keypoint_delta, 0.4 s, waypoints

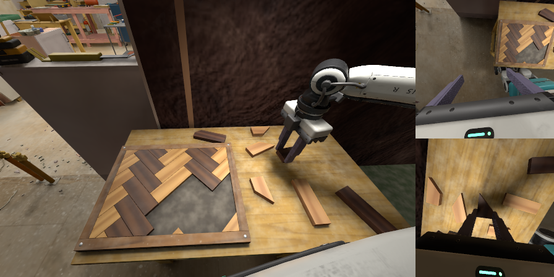R 259 398 317, 1 100 0, 21 0 -98, 45. L -436 41 110, 0 100 0, 97 0 24, 128. Base. Head -14 46. Camera 490, 0 72 70, 100 0 0

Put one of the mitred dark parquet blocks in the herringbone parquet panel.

R377498423520499491475499510 L500500500
